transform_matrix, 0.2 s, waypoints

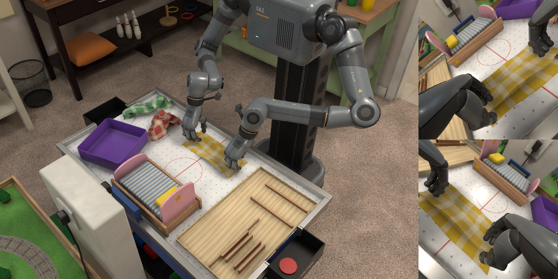R 452 -87 29, -30 6 -95, 95 11 -29, 24, tips 17 27 123, 25 67 125, 6 67 125, -14 67 121. L 455 112 28, -29 -4 -96, -95 13 28, 24, tips 17 -27 124, 25 -67 124, 6 -67 124, -14 -67 121. Base. Camera 1203 753 1070, -50 -52 -69, -70 72 -4
right matrix: -0.086 0.949 -0.302 0.452 0.992 0.110 0.063 -0.087 0.093 -0.294 -0.951 0.029; gripper: 0.024; thumb: 0.017 0.027 0.123; index: 0.025 0.067 0.125; middle: 0.006 0.067 0.125; ring: -0.014 0.067 0.121
left matrix: -0.110 -0.950 -0.292 0.455 -0.991 0.129 -0.044 0.112 0.079 0.284 -0.956 0.028; gripper: 0.024; thumb: 0.017 -0.027 0.124; index: 0.025 -0.067 0.124; middle: 0.006 -0.067 0.124; ring: -0.014 -0.067 0.121
base: 0.000 0.000 0.000

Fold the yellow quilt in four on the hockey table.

right matrix: -0.086 0.949 -0.302 0.444 0.992 0.110 0.062 -0.086 0.092 -0.295 -0.951 0.030; middle: 0.006 0.068 0.125; ring: -0.015 0.067 0.121
left matrix: -0.114 -0.948 -0.296 0.447 -0.990 0.132 -0.041 0.112 0.078 0.288 -0.954 0.027; middle: 0.006 -0.068 0.124; ring: -0.015 -0.067 0.120
